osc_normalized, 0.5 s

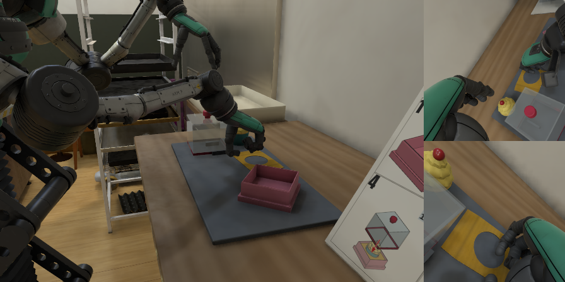R 572 105 30, 4 0 -100, 95 32 4, 14, tips 17 26 107, 17 67 107, 6 43 74, -10 41 66, -21 39 60. L 450 267 244, -3 -5 -100, -94 34 2, 96, tips 15 12 123, 21 -106 124, 4 -106 125, -13 -107 122, -28 -104 102. Base. Camera 444 -629 341, 6 94 -34, 100 -6 -1

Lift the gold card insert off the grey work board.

[0.001, 0.000, -0.132, -0.006, 0.002, -0.001, 0.73, 0.002, 0.018, 0.002, 0.000, 0.000, 0.000, 0.000, 0.000, 0.000, 0.000, 0.000, 0.000, 0.000, 0.000, 0.000, 0.000, 0.000, 0.000, 0.000, 0.000, 0.000, -1.00, 0.000, 0.000, 0.000, 0.000, 0.000, 0.000, 0.000, 0.000, 0.000, 0.000, 0.000, 0.000, 0.000, 0.000, 0.000, 0.000, 0.000, 0.000]
